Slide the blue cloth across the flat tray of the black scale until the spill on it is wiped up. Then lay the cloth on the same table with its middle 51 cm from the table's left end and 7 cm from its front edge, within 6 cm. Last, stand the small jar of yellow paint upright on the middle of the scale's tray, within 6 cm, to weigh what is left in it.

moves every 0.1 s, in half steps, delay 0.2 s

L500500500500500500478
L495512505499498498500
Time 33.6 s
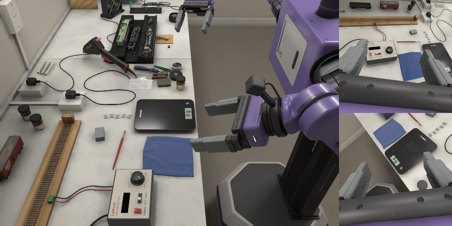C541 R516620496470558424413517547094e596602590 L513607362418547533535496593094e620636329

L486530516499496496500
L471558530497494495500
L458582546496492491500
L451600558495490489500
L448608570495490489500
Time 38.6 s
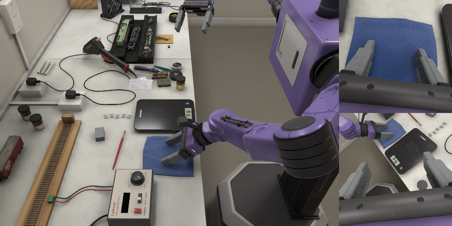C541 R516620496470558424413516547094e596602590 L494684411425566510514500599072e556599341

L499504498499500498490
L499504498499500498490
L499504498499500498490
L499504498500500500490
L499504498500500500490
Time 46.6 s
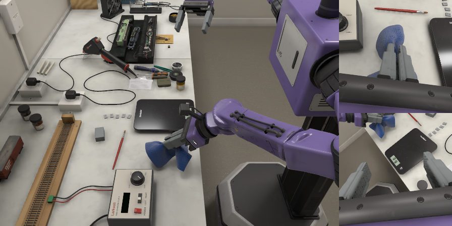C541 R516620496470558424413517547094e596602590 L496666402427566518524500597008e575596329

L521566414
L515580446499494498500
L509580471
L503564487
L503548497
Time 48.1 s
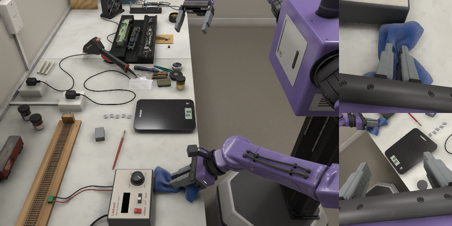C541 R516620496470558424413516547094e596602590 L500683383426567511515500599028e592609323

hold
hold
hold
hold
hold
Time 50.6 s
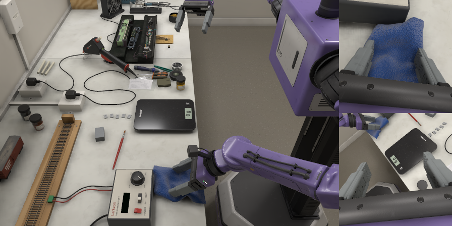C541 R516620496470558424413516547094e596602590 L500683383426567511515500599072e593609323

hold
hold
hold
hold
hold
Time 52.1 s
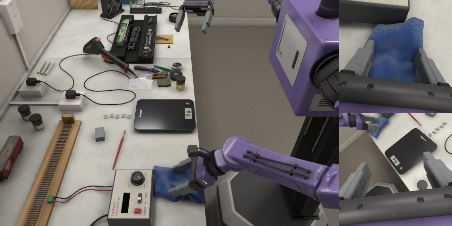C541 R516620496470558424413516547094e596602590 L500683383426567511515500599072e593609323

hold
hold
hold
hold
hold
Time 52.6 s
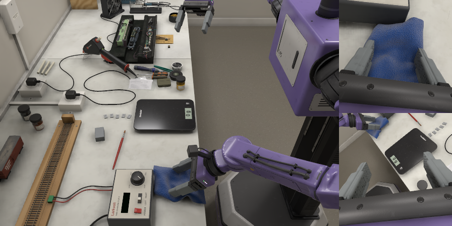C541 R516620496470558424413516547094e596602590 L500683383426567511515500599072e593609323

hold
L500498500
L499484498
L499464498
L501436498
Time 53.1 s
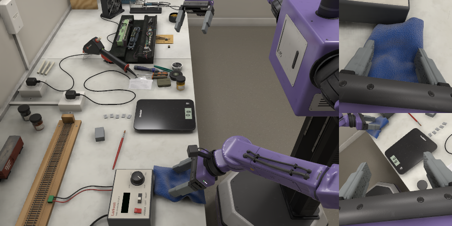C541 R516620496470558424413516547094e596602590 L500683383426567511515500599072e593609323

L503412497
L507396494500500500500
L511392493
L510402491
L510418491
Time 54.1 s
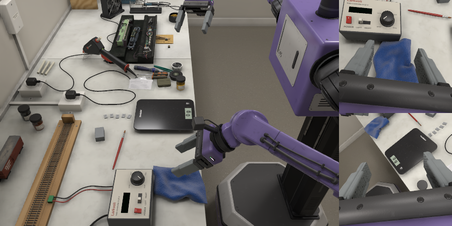C541 R516620496470558424413516547094e596602590 L502657381426567511515500599072e608621323

hold
R489516505502508501474
R478536510504516501500
R461562517509526502500
R450582523511536501500
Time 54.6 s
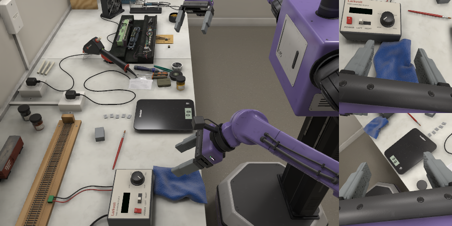C541 R515621496469559425414516548079e596602590 L502657381426567510514500599072e608621323

R446598525513542503500
R451604525513546503500
R461604523516546504500
R472604520516546504500
R484604519516546504500
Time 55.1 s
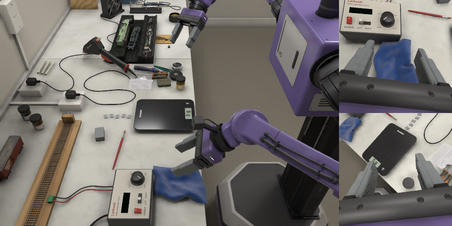C541 R506637500453563439427511568068e595603590 L502657381426567510514500599072e608621323

R496602516514546505500
R504596515511542503500
R512586513509538504500
R515574510507526502500
R515562509
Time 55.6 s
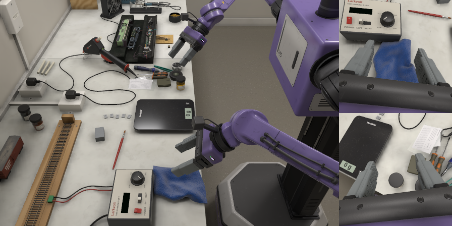C541 R504656503437567461450503586068e591602589 L502657381426567510514500599072e608621323

R512542505
hold
hold
hold
hold
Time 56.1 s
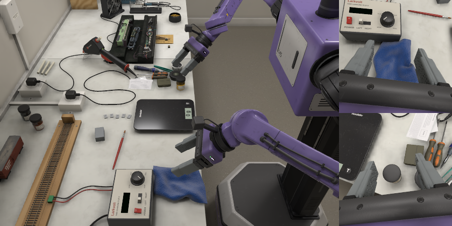C541 R506666505433567468457500590068e588603588 L502657381426567510514500599072e608621323

hold
R506520492
R512540484
R513560478
R508566477
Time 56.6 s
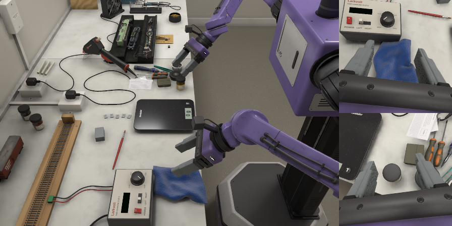C541 R507667504433567469458500591068e588603588 L502657381426567510514500599072e608621323

R501560481
R496546485
R494528491
hold
R498506499
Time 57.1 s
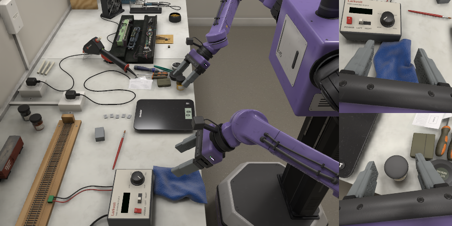C541 R508678501433567469458500591068e579603585 L502657381426567510514500599072e608621323

hold
hold
hold
R500500500500500500465
hold
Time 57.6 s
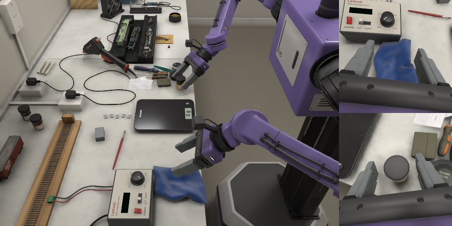C541 R507679501433567469457500591068e577603584 L502657381426567510514500599072e608621323

hold
hold
hold
R500500500500500500493
R499490498500500500504
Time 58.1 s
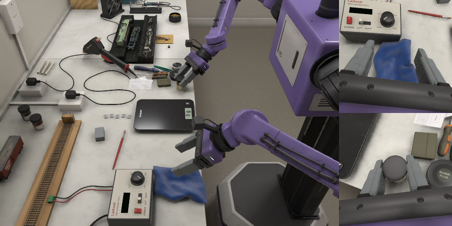C541 R507679500433567468457500590038e577603584 L502657381426567510514500599072e608621323

R499474498
R498452492
R494436485
R493438481
R494456485
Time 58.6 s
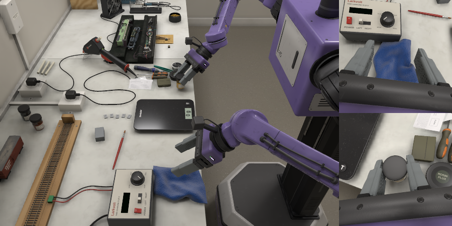C541 R507675500433567468458500591038e578603585 L502657381426567510514500599072e608621323

hold
hold
hold
hold
hold
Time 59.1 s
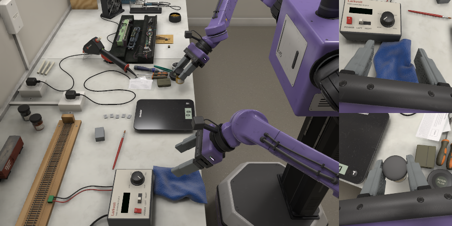C541 R506669498433567469457500590038e578599584 L502657381426567510514500599072e608621323

R488500478
R477498452
R463498421
R452498397
R445496380
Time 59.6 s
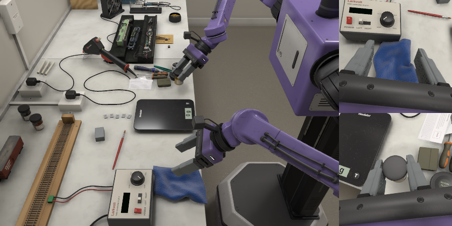C541 R504668495433567469458500591038e574598583 L502657381426567510514501599072e608621323

R443496372499498502500
R443496370
R443498372498496501500
R448504383
R455514400
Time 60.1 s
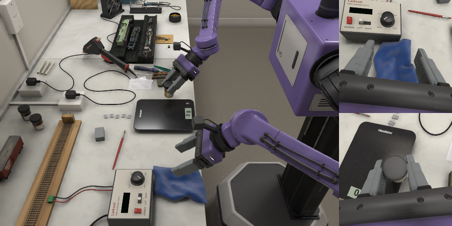C541 R494668473433567469457500590038e552593565 L502657381426567510514500599072e608621323

R468526428
R480534456
R488532478
R496526491
R497516497
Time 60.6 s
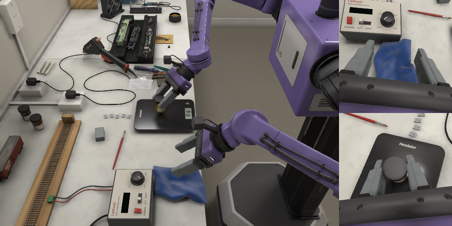C541 R486672457434567467456500590038e541596548 L502657381426567510514500599072e608621323

hold
hold
hold
R501500502500500500532
hold
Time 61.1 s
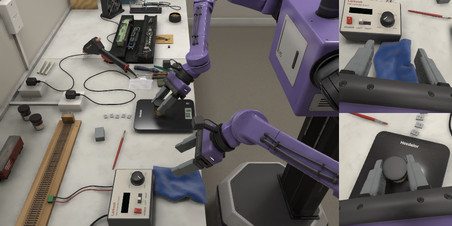C541 R486675457433567467456500590038e540598546 L502657381426567510514500599072e608621323

hold
R500500500
R502496501
R512484505
R521464511
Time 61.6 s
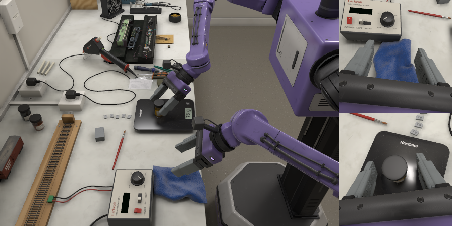C541 R486675457433567467456500590070e540598547 L502657381426567510514500599072e608621323

R536438517
R543414522
R547396523
R545390521
R540398518
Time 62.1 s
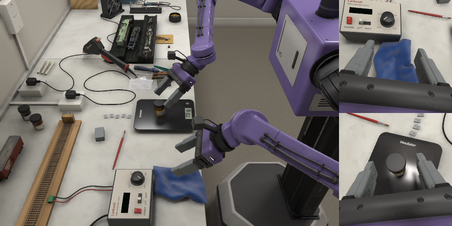C541 R491666459433567467456500590070e542593550 L502657381426567511514500599072e608621323

R531414517
R521440511
hold
hold
hold
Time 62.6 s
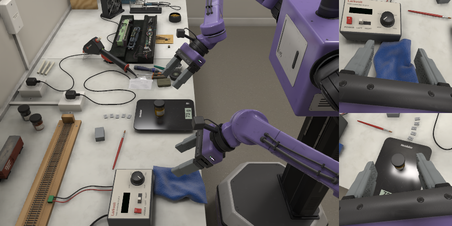C541 R497649462433567467456500590070e550583557 L502657381426567510514500599072e608621323

hold
hold
hold
hold
hold
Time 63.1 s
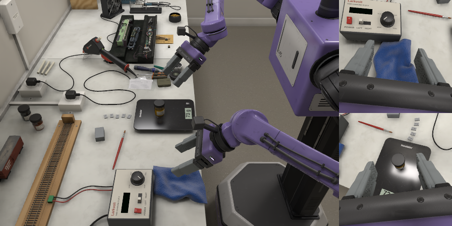C541 R498648462433567467456500590070e551582557 L502657381426567510514500599072e608621323

hold
hold
hold
hold
hold
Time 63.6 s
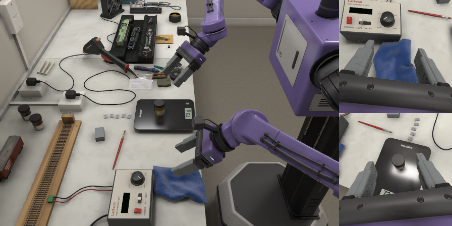C541 R498648462433567467456500590070e551582557 L502657381426567510514500599072e608621323

hold
hold
hold
hold
hold
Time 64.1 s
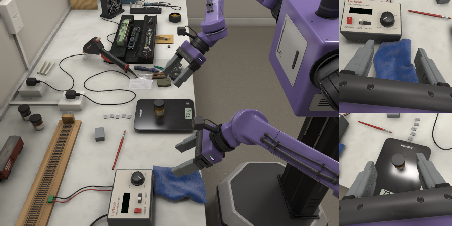C541 R498648462433567467456500590070e551582557 L502657381426567510514500599072e608621323

done
